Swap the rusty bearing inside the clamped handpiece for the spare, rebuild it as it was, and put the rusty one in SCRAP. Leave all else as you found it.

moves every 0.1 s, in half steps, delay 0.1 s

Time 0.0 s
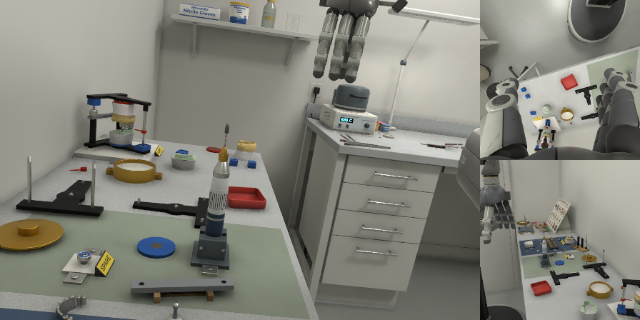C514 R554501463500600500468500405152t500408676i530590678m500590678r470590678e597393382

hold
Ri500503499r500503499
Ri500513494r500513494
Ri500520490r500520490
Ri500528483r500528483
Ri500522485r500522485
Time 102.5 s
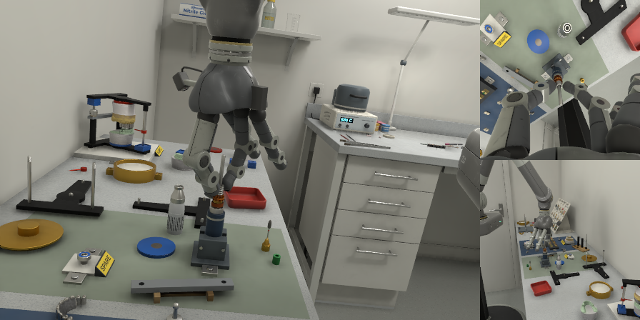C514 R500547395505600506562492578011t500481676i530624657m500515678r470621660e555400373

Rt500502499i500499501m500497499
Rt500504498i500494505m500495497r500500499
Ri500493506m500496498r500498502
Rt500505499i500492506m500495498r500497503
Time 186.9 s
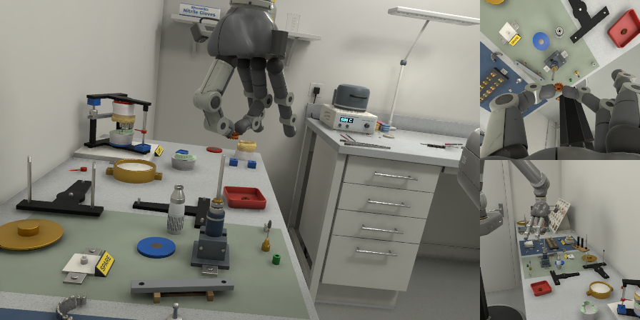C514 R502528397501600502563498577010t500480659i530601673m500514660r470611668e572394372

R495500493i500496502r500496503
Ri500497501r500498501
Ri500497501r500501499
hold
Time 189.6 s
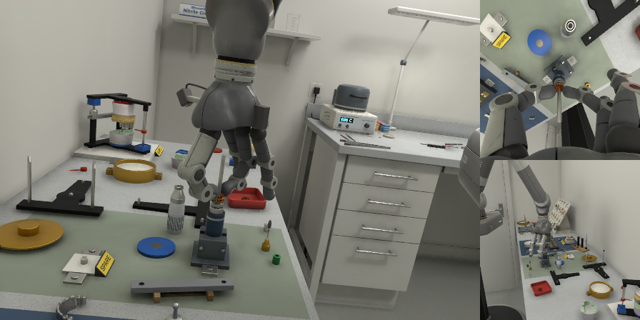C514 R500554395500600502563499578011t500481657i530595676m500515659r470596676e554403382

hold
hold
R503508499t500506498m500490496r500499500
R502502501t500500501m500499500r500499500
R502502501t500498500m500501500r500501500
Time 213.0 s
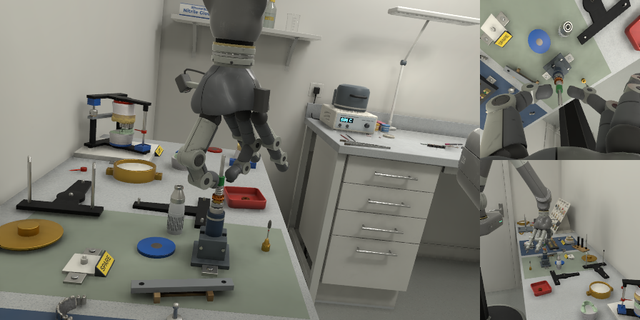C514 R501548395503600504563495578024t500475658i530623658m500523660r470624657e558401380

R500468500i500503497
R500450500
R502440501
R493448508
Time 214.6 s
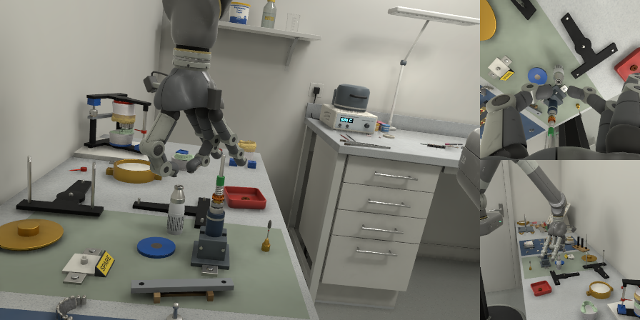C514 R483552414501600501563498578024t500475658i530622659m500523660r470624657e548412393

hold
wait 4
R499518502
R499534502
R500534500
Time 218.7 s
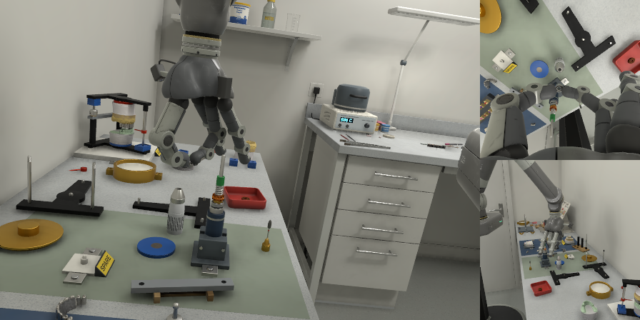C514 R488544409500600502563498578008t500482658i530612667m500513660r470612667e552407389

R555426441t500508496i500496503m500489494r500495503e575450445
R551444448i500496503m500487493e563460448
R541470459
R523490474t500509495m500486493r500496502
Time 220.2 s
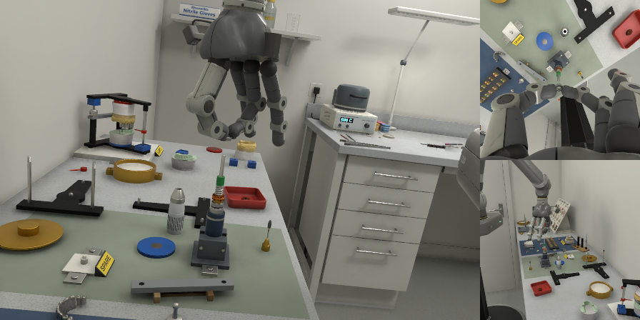C514 R501530395501600501563498578007t500482659i530596676m500513661r470595676e571394374

R501520498
R501524498
R500522500
R498520499
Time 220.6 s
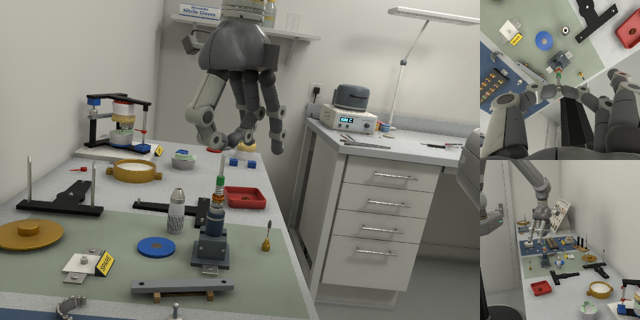C514 R501534395501600501563498578007t500482659i530595676m500513661r470595676e569395375

R500520500
R500524500
R500532500
R500542500
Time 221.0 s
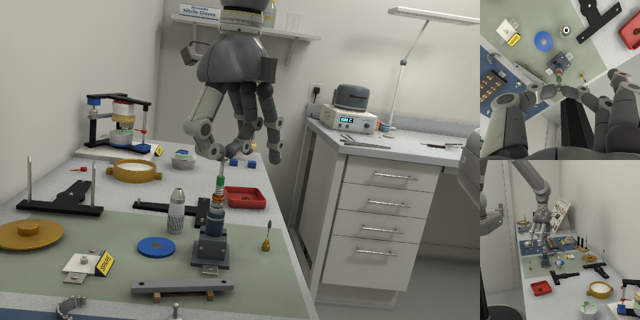C514 R501538395501600501563498578007t500482659i530595676m500513660r470595676e566397377

R500546500
R502538501
R502526501
R503520499
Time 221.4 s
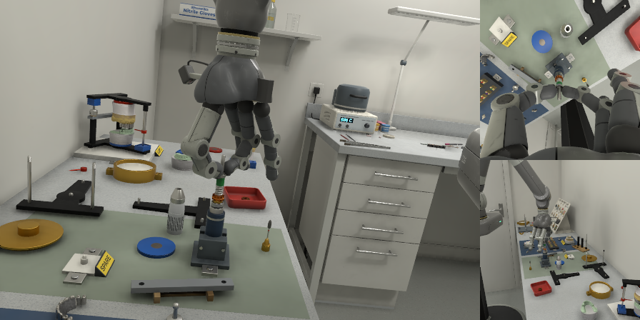C514 R500545395500600501563499578008t500482658i530595676m500513660r470595676e561399380

hold
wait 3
R503510499t500506498m500490496
R503502499t500500501m500499500
R503500499t500498500m500501500
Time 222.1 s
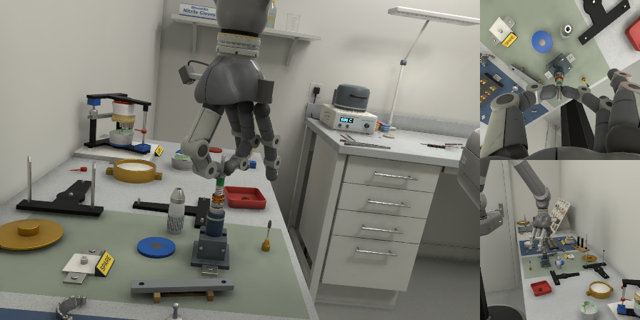C514 R500545395500600501563499578008t500482657i530595676m500513659r470595676e561399380

Rt500497500m500503500
Rt500495500m500505500
Rt500492500i500508496m500509500r500509496
Rt500491501i500517491m500511501r500519490
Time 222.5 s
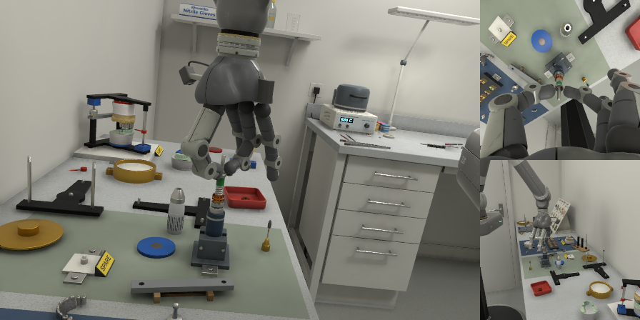C514 R501545395501600501563498578015t500479658i530595676m500517659r470595676e561399380

R500496500i500517490m500509501r500520488
R500484500t500495500i500516489r500516489
R499472502i500514490r500513490
R500458500i500511491r500509493
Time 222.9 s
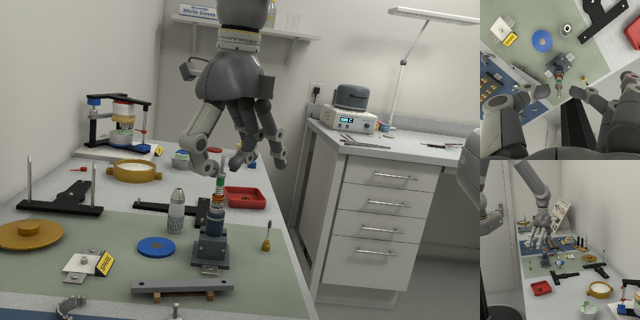C514 R501542395501600501563498578032t500471658i530615665m500526660r470616664e562399379

R500452500500494500500m500501500r500506495
R494458506500468500500i500503497
R487470511501438498500
R482484515501418498500i500501499e505504521
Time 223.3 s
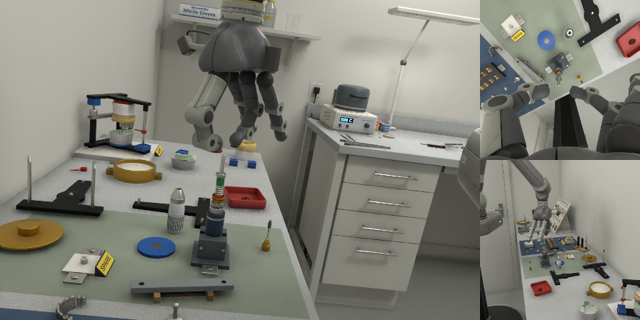C514 R500533396500600502548498587034t500470658i530624657m500527660r470624657e568396375

R481494517501408498500
R486500517500404500500
R487504516502402501500
R485504515502404501500
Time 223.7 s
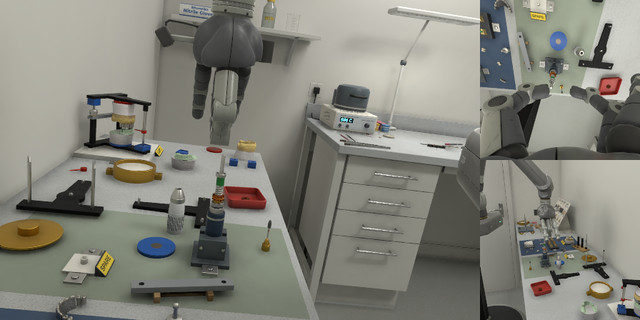C514 R496532400499600503480497598035t500470658i530624657m500528660r470624657e569397380

R485506515502404501500e502512533
R485508515502404501500e504512539
R488510514502404501500e505514541
R485510515501404503500
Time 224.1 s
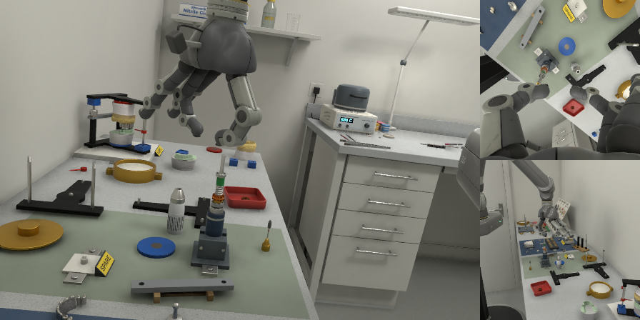C514 R493533402497600503425496566035t500470658i530624657m500528660r470624657e569399387

R483514518501408503500
R478524524499432502500
R470536529500458500500
R463558534500480500500
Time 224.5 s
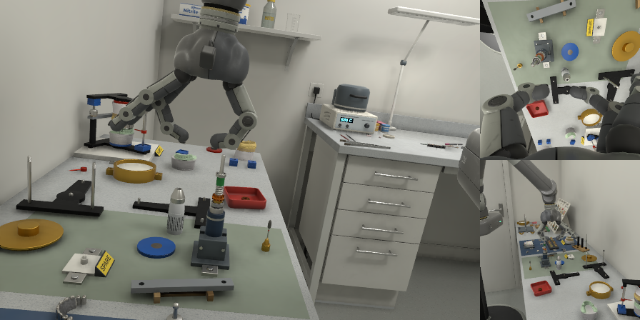C514 R489538407494600500400494503035t500470658i530624657m500528660r470624657e568404398

R464576533
R476572523
R490554510
R499528502
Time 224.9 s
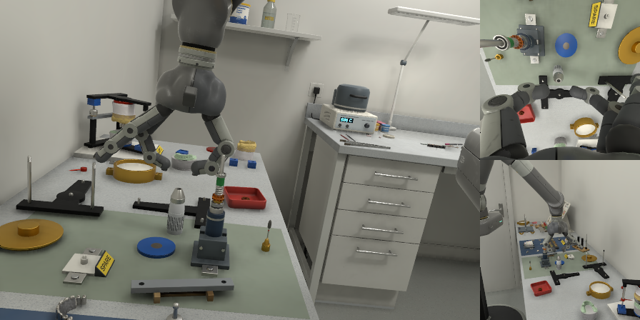C514 R482553413495600499400495497035t500470658i530624657m500528660r470624657e558415408

hold
hold
hold
hold
hold
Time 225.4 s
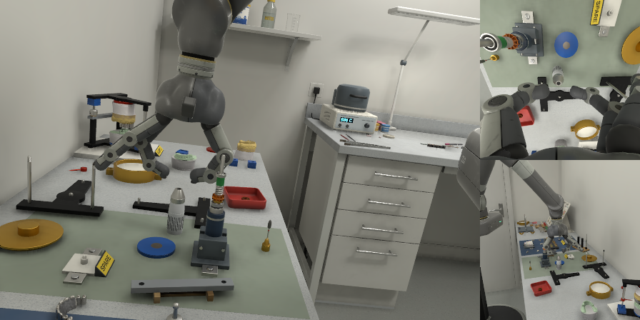C514 R482555413494600499400494498035t500470658i530624657m500528660r470624657e557417408

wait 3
R500518500e495512509
R500538500e485520515
R500548500e479524514
R498544499e478522511
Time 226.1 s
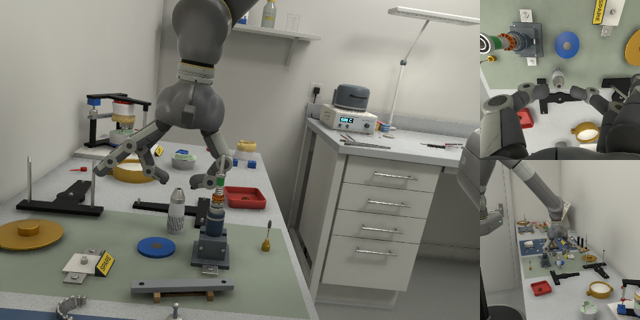C514 R482559413495600499400494498035t500470658i530624657m500528660r470624657e555419410

R501536498e483518507
R500524500e489512503
R500512500e495506502
hold
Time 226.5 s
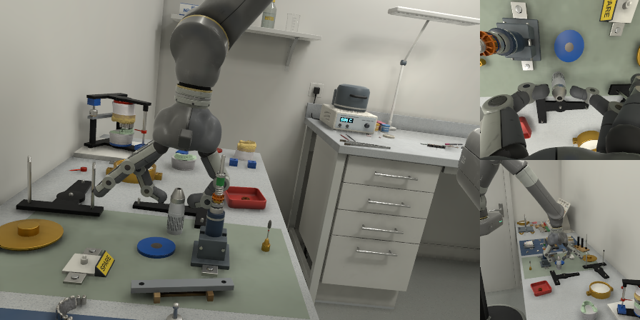C514 R482567413495600499400495498035t500470658i530624657m500528660r470624657e551423412

hold
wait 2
Rt500505500m500495500
hold
Rt500505500m500495500
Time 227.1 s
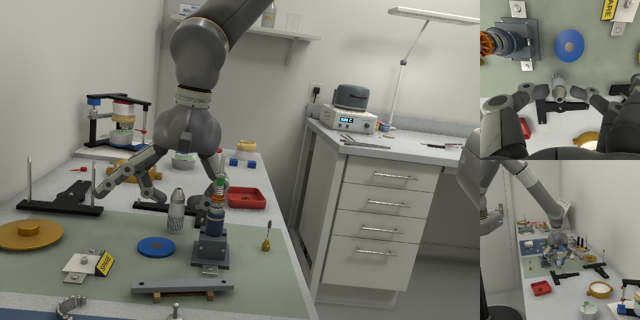C514 R482567413494600499400494498033t500470658i530624657m500527660r470624657e551423412

Rt500503500m500495500
Rt500503500m500495500
Rm500495500
Rt500500499m500498499
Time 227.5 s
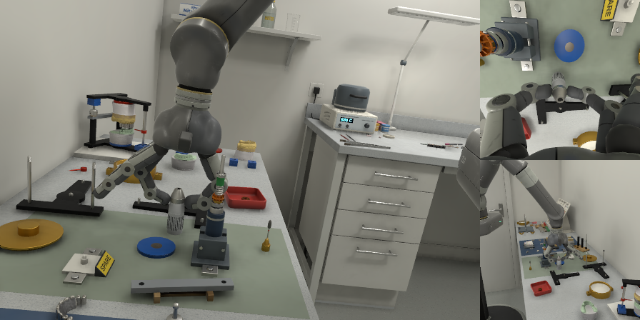C514 R482567413494600499400494498022t500475658i530624657m500521660r470624657e551423412

Rt500503498i500497503m500493496r500496504
Rt500506496i500494505m500488493r500493506
Rt500508496i500493506m500487493r500493506
Rt500509496i500492506m500487494r500492506
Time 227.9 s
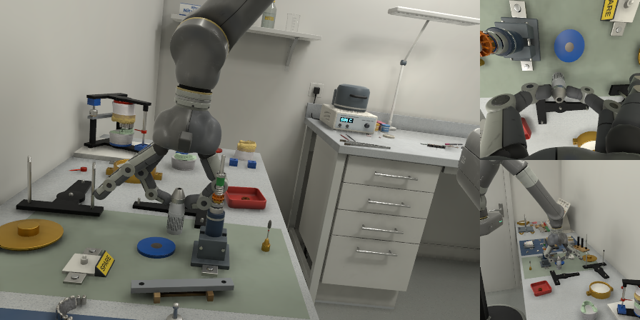C514 R482567413494600499400494498020t500475657i530622659m500518659r470622660e551423412

Ri500492506r500492506
Ri500492506r500492506
Ri500492505m500487494r500492505
Ri500492505r500492505
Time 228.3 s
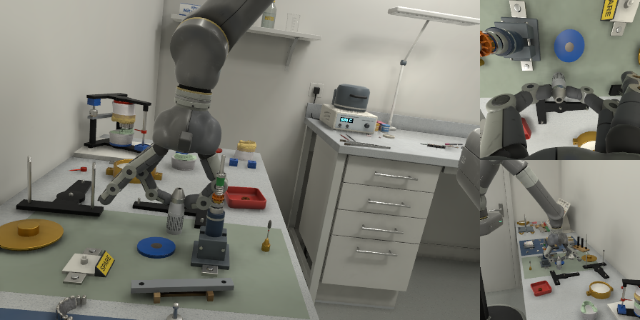C514 R482567413494600499400494498019t500476657i530613666m500518659r470612667e551424412

R500496500i500492505r500493504
R500492500i500492505r500493504
R500488500i500492504r500494503
R500486500i500493504r500495502
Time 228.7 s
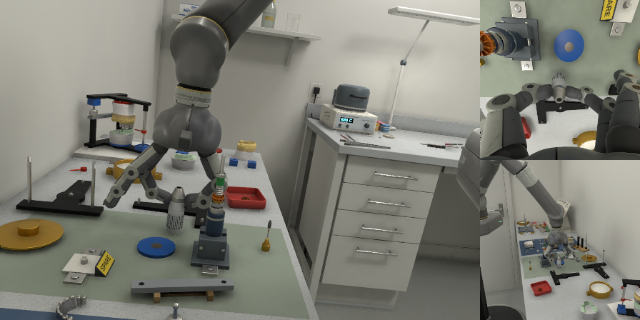C514 R482566413494600499400494498019t500476657i530603672m500518659r470603673e551423412

R501470498i500494503r500496502
R505442496r500496502
R510418490
R519404483
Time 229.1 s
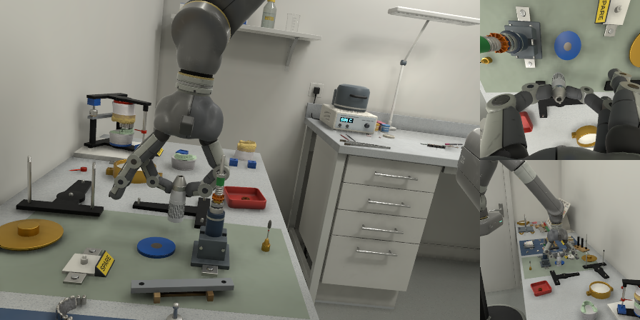C514 R482559413494600500400494498019t500476657i530596676m500518659r470597675e555419410

R522400476500500500500e559442459
R528402470e560444453
R535406465e561446442
R539410458
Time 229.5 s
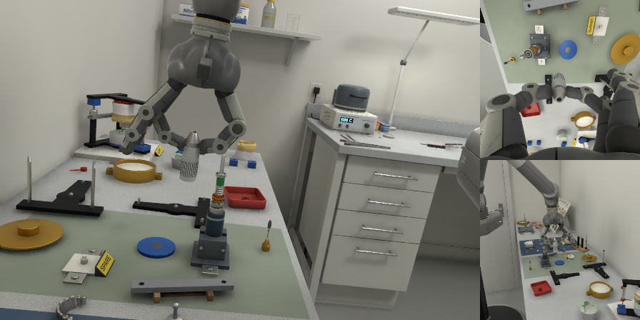C514 R486540409493600500400493498019t500476657i530595676m500518659r470596676e567406400

R544420453
R544436453
R537466461
R523500474
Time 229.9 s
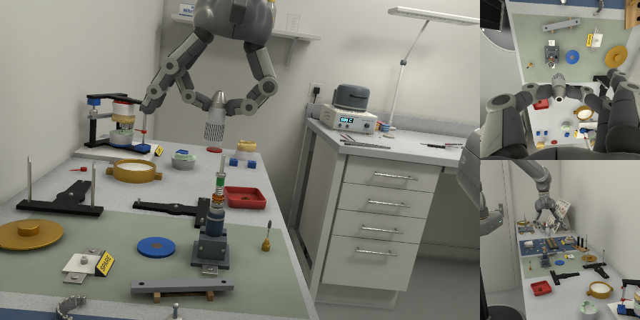C514 R496520398493600500400493498019t500476657i530595676m500518659r470596676e580395383

R510516490
R504510497
hold
hold
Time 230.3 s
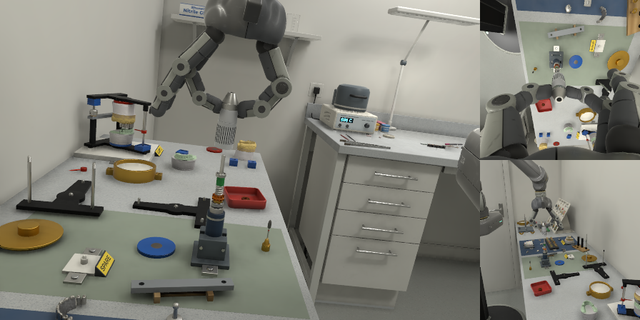C514 R500521395494600500400494498019t500476657i530595676m500518659r470596676e582393379

hold
hold
R500500500
R500500500
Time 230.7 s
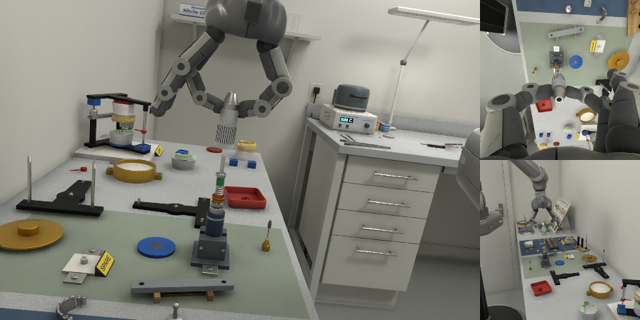C514 R500521395494600500400494498019t500476657i530595676m500518659r470596676e582393379

hold
hold
R500508500497500496500
R500516500496500495500
R499520502
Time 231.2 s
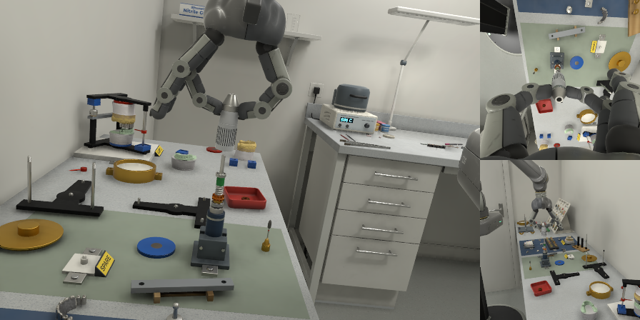C514 R500522395496600498400496498019t500476657i530595676m500518659r470596676e581394381

R500518500
R501524498
R501532498
R500538500
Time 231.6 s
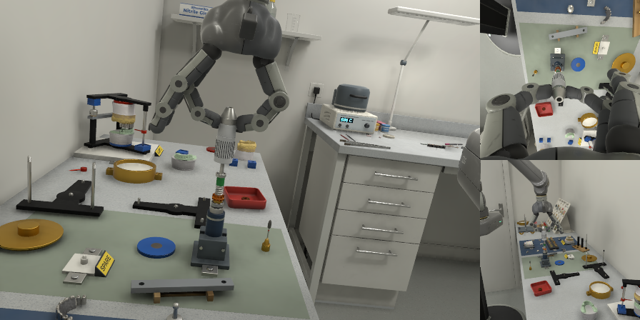C514 R500528395496600498400496498019t500476657i530595676m500518659r470596676e579396385

R500540500
R500538500500500500500
R500538500
R500540500e480518528
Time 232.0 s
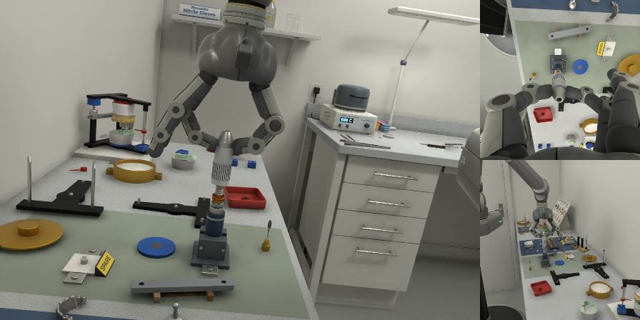C514 R500536395497600497400497498019t500476657i530595676m500518659r470596676e574399390

R500538500
R500530500
R501522498
R501518498
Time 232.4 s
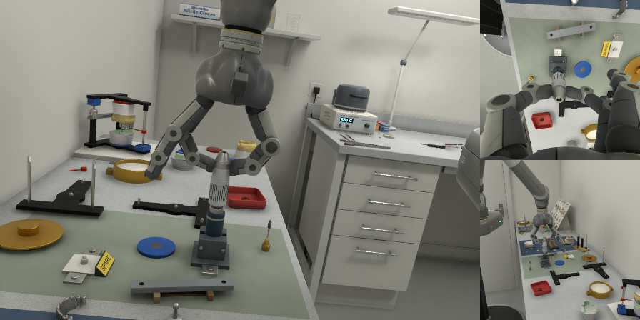C514 R500544395497600497400497498019t500476657i530595676m500518659r470596676e570403396

R500514500
R500508500
hold
hold
hold
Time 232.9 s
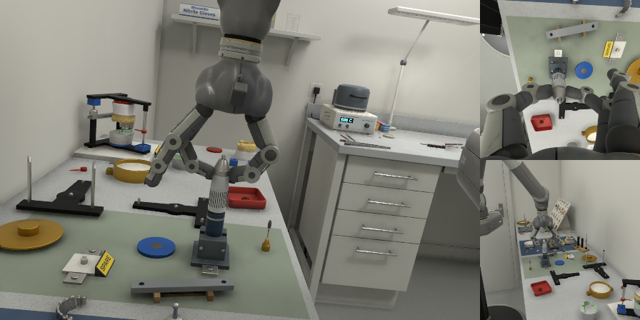C514 R500547395496600497400496498019t500476657i530595676m500518659r470596676e568404397

hold
R500502500500524500500
R500502500500550500500
R500502500500576500500
R500502500500598500500
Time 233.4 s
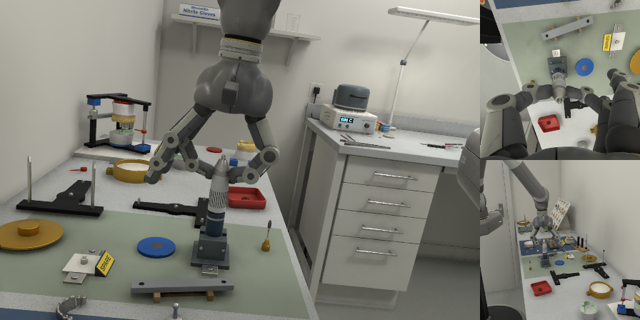C514 R500547395496600498401496516019t500476657i530595676m500518659r470596676e567403394

R502502501500606500500
R502502501500608500500e485492465
R502502501500608500500
R502502501500608500500
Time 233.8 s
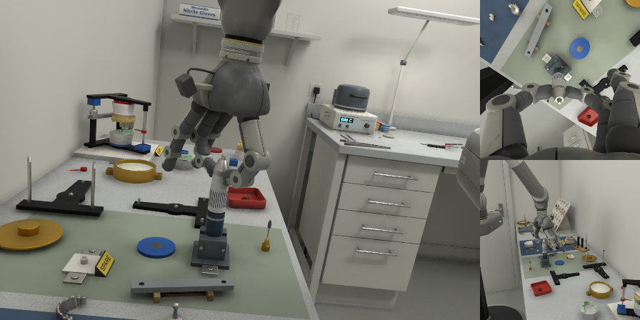C514 R500547395496600501440497580019t500476657i530595676m500518659r470596676e564401386

R503502499502608501500
R503502499500608500500
R503502499500608500500e483500477
R503502499501608498500
